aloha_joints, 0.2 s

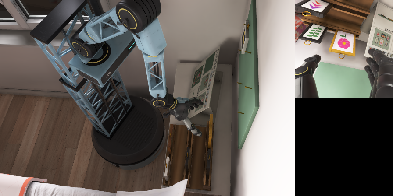R joints -1 42 -8 137 -38 -40 -91, 629 26 324, 55 27 -79, -56 82 -11, 142, tips 0 -84 176, 30 81 178, 0 82 178, -30 82 178. Torso joints 724. Camera 927 -529 1674, -37 34 -86, 82 55 -14
[-0.012, 0.728, -0.141, 2.389, -0.669, -0.690, -1.595, 0.93, 0.000, -0.084, 0.176, 0.030, 0.081, 0.178, 0.000, 0.082, 0.178, -0.030, 0.082, 0.178, 0.724]

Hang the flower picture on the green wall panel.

[-0.013, 0.731, -0.141, 2.388, -0.666, -0.690, -1.596, 0.93, 0.000, -0.084, 0.176, 0.030, 0.081, 0.178, 0.000, 0.081, 0.178, -0.030, 0.082, 0.178, 0.724]
